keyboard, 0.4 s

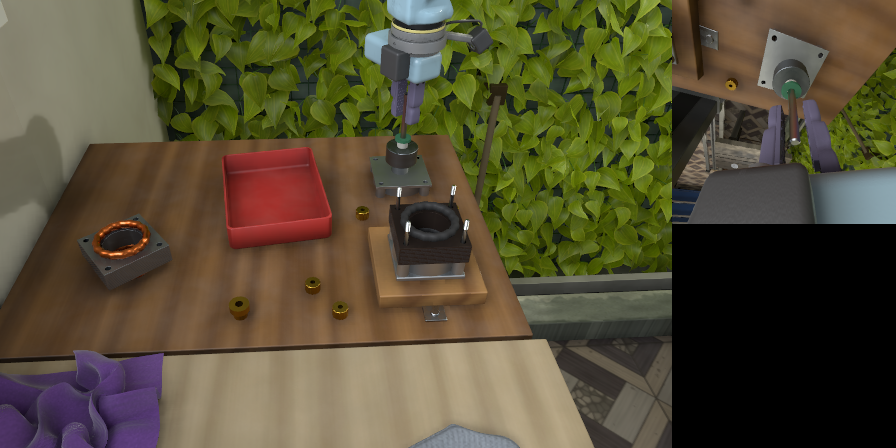R 99 349 659, 0 100 -1, -57 0 82, 18. Camera 463, 0 63 77, 100 -1 0

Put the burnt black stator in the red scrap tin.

> d2 r48 s14 e2 z9
